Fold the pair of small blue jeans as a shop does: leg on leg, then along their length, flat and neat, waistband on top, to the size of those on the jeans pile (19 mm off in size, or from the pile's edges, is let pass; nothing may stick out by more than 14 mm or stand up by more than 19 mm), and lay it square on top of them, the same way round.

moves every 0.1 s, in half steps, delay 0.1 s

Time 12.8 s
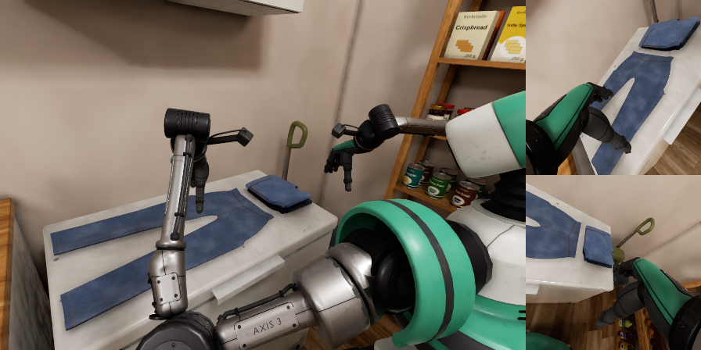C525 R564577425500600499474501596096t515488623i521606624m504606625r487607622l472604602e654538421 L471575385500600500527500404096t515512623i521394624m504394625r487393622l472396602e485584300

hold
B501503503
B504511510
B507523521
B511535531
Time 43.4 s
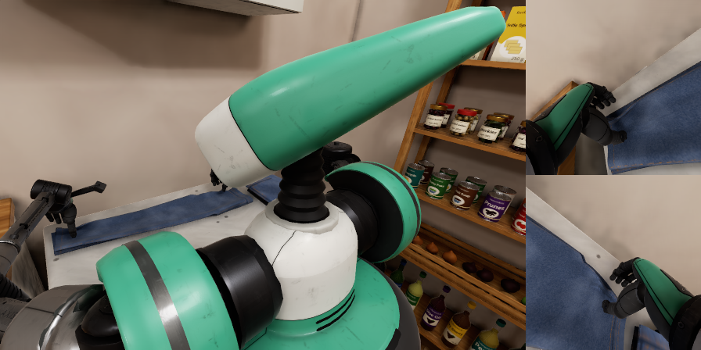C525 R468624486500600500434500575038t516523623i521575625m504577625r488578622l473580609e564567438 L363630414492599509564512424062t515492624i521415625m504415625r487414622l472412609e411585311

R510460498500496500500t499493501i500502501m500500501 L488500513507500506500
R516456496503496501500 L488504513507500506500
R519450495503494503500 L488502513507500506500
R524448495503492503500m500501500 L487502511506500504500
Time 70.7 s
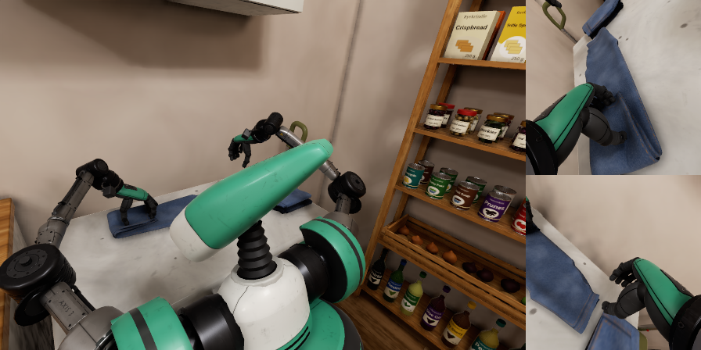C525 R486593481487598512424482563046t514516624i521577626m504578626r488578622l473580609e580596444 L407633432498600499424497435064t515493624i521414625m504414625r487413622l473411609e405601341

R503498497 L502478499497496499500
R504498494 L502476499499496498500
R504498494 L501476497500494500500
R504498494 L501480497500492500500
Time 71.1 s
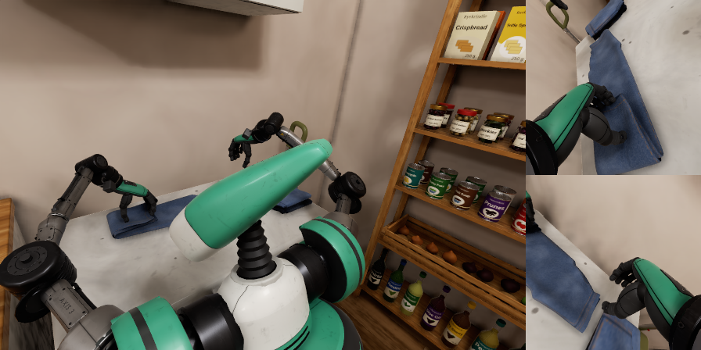C525 R486593480486599511424483563046t514516624i521577626m504578626r488578622l473580609e581596444 L408628432498600498426497433064t515492624i521414625m504413625r487413622l473411609e405599342

R505498496 L501482497500488500500
R506498493 L501482497502484499500
R506498493 L501482497502478499500
R505498492499498498500 L503484497502474499500
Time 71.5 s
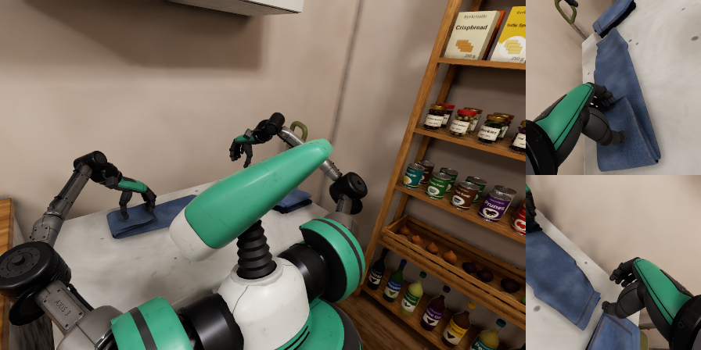C525 R487593479487599511424483563046t514516624i521577626m504578626r488578622l473580609e582596443 L408625432499600498434498425064t515492624i521414625m504413625r487413622l473411609e404598338

R505498492 L503486497500472500500
R505498492 L502486495500470500500e489486472
R508500493 L502486495500468500500e491484469
R508498493 L504486494502466499500e490484474
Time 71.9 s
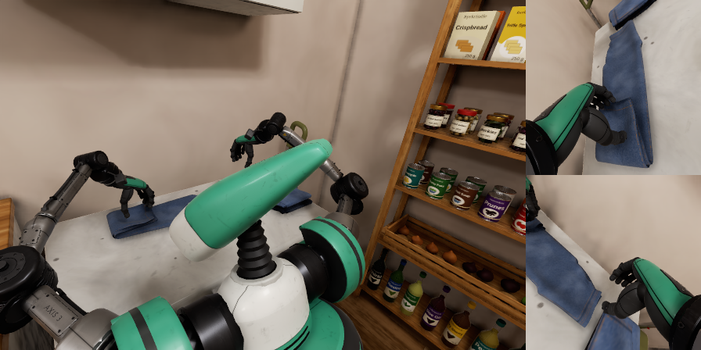C525 R488593478487599510423484562046t514516624i521577626m504578626r488578622l473580609e583596443 L408622431499600498452498412064t515492624i521414625m504413625r487413622l473411609e402596333

R508498493 L505488496502466499500
R505498492499498498500 L503490497502466499500
R505498492 L502492495500466500500
R507498491 L502490495500468500500
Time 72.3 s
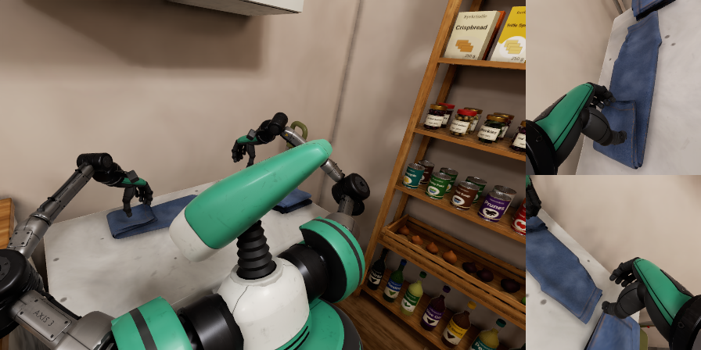C525 R490593476488599510423484562046t514516624i521577626m504578626r488578622l473580609e584596442 L409620431500600499475499403064t515492624i521414625m504413625r487413622l473411609e400593328

R508498493 L503492497500470500500
R508500493497498499500 L503492497500470500500
R505500492 L503494497500468500500
R507498491 L504494494500468500500e503476490
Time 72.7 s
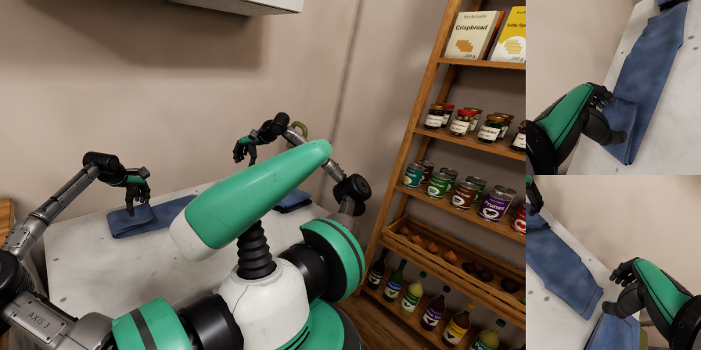C525 R491593475488599509422485561046t514516624i521577626m504578626r488578622l473580609e585597442 L410618430501600499497499400064t515492624i521414625m504413625r487413622l473411609e400591325

R507498491 L504494494500468500500
R507498491 L505494496500468500500
R507498491499498498500 L505494496500468500500
R508498493 L507494495498468501500
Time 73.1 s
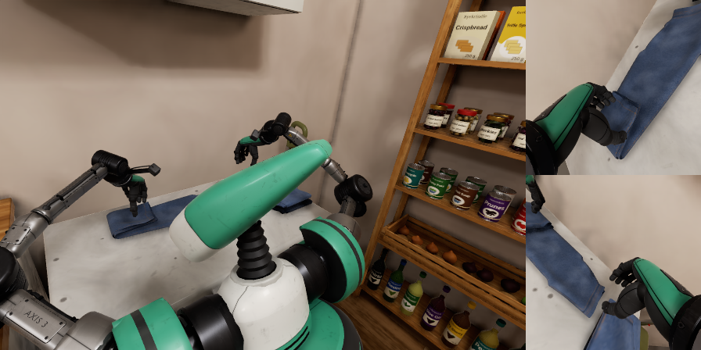C525 R493592473489599508422486561046t514516624i521577626m504578626r488578622l473580609e586597442 L411617429501600500520500402064t515492624i521414625m504413625r487413622l473411609e401587324

R507498491 L507494495498468501500
R507498491499498498500 L505496496500468500500
R507498491 L505496496501466502500
R507498491 L505496496501466502500
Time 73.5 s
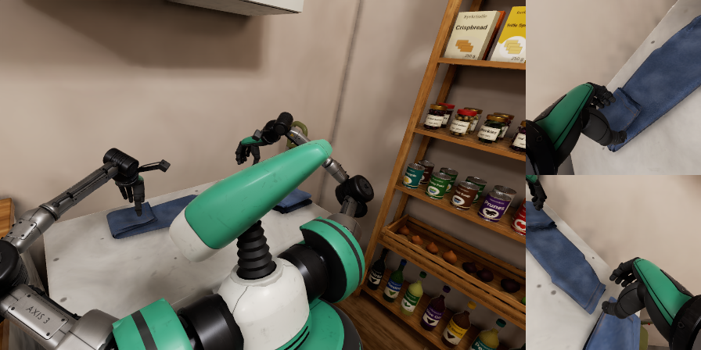C525 R494592471490599508421487560046t514516624i521577626m504578626r488578622l473580609e587597441 L412616428501600500543499410064t515492624i521414625m504413625r487413622l473411609e402584325

R509498490497498499500 L505498496500468500500
R509498490 L505498496500468500500e512478510
R507496491 L505498496500468500500
R507496491 L505498496500468500500
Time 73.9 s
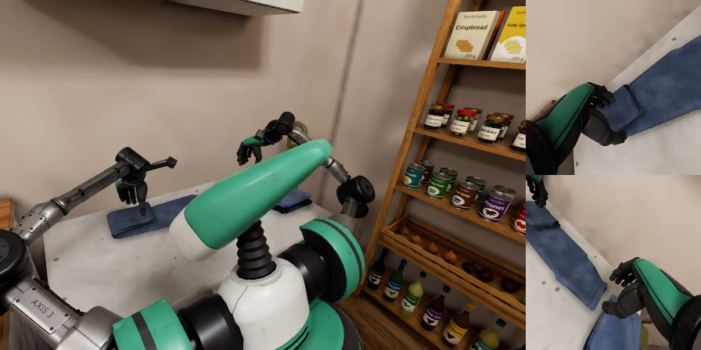C525 R496592469490599507420488559046t514516624i521577626m504578626r488578622l473580609e588597440 L413616427501600500563500422064t515492624i521414625m504413625r487413622l473411609e405580327

R507498491499500498500 L503500497500470500500
R507498491 L503500497498470501500
R509498490499498498500 L504500499498470501500
R509498490 L504498499500468500500
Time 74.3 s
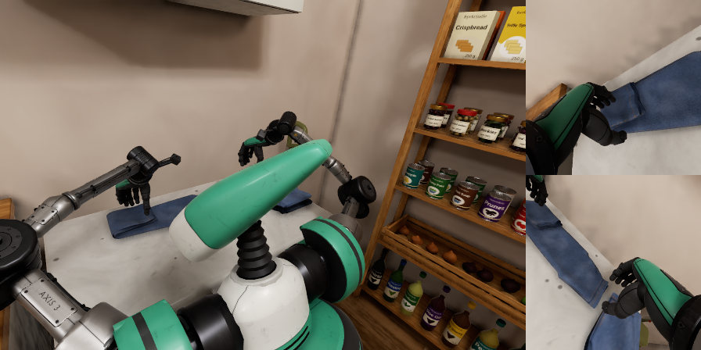C525 R497591467491599506420489559046t514516624i521577626m504578626r488578622l473580609e589597440 L413616427501600500579499438064t515492624i521414625m504413625r487413622l473411609e407578330

R509496490 L505498496500468500500
R508496488 L505498496500470500500
R508498488499500498500 L503500497500470500500e518484519
R507498491 L503500497500470500500
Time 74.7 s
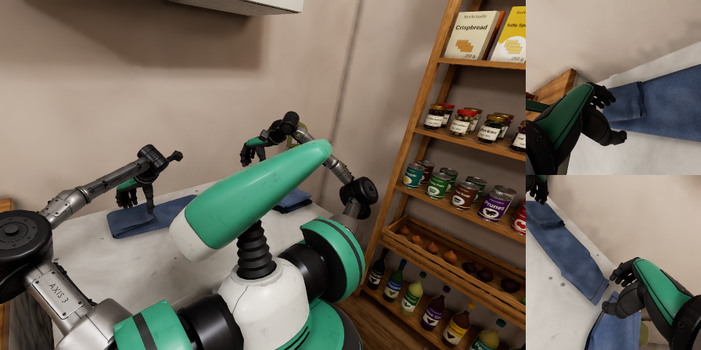C525 R499591465491599506420490559046t514516624i521577626m504578626r488578622l473580609e590597439 L414616426501600500590499457064t515492624i521414625m504413625r487413622l473411609e410575334

R508498493 L503498497498470501500
R507498491497498499500 L504500499498470501500
R507498491 L502500499500470500500
R507498491 L501500497500470500500
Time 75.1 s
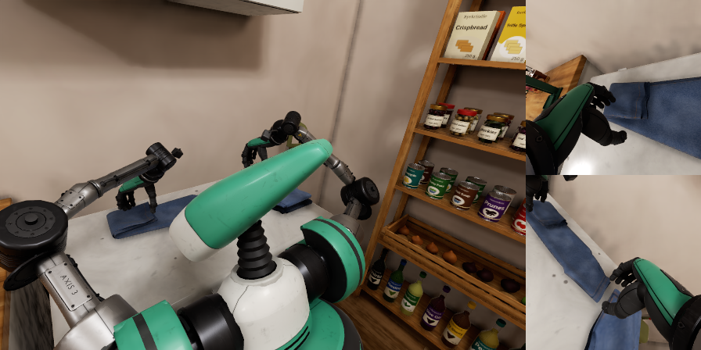C525 R501591463492600505419491558046t514516624i521577626m504578626r488578622l473580609e591597439 L414616426501600500598499478064t515492624i521414625m504413625r487413622l473411609e413574339

R507498491499500498500 L501498497500470500500
R508498493 L502500499500470500500
R506500493 L502500499500470500500
R506500493 L502500499500472500500e522488519
